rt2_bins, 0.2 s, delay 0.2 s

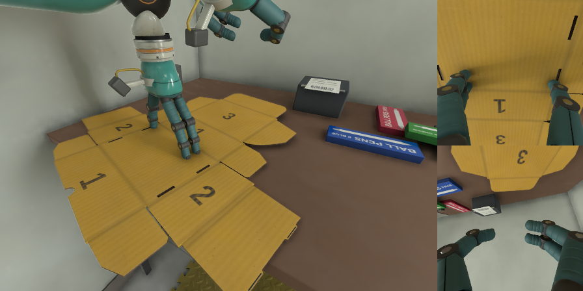R 563 50 975, 80 -26 -53, 38 92 12, 44, tips 0 -31 130, 12 30 131, -12 30 131. L 496 196 796, 0 0 -100, 55 83 0, 126, tips 0 75 145, 12 -74 146, -12 -74 146. Base. Head 13 34. Camera 189 20 995, 81 19 -56, 23 -97 0

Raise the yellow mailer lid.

0 136 118 123 158 142 135 76 128 124 128 128 130 128 128 131 128 128 128 128 128 128 128 17 128 128 128 128 128 128 128 128 128 128 128 128 128 128
